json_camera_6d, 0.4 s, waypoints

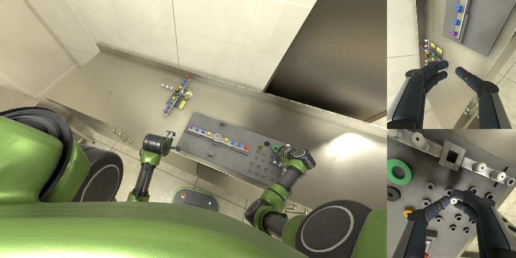R 512 203 889, 1 54 84, 5 84 -54, 4, tips 0 -10 144, 12 11 146, -12 11 146. L -124 47 803, 19 -35 92, -16 91 38, 13, tips 0 16 145, 12 -14 146, -12 -14 146. Base. Camera 941, 0 -47 -88
{"right": {"position": [0.512, 0.203, 0.889], "rotation": [0.999, -0.046, 0.018, 0.048, 0.842, -0.537], "gripper": 0.004, "thumb": [0.000, -0.010, 0.144], "index": [0.012, 0.011, 0.146], "middle": [-0.012, 0.011, 0.146]}, "left": {"position": [-0.124, 0.047, 0.803], "rotation": [0.970, 0.215, -0.117, -0.157, 0.913, 0.377], "gripper": 0.013, "thumb": [0.000, 0.016, 0.145], "index": [0.012, -0.014, 0.146], "middle": [-0.012, -0.014, 0.146]}, "base": [0.000, 0.000, 0.000]}

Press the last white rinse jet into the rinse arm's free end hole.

{"right": {"position": [0.527, 0.259, 0.829], "rotation": [0.991, -0.120, 0.059, 0.133, 0.831, -0.539], "gripper": 0.000, "thumb": [0.000, -0.003, 0.142], "index": [0.012, 0.005, 0.144], "middle": [-0.012, 0.004, 0.145]}, "left": {"position": [-0.125, 0.047, 0.803], "rotation": [0.970, 0.215, -0.118, -0.156, 0.913, 0.377], "gripper": 0.013, "thumb": [0.000, 0.016, 0.145], "index": [0.012, -0.015, 0.147], "middle": [-0.012, -0.015, 0.147]}, "base": [0.000, 0.000, 0.000]}
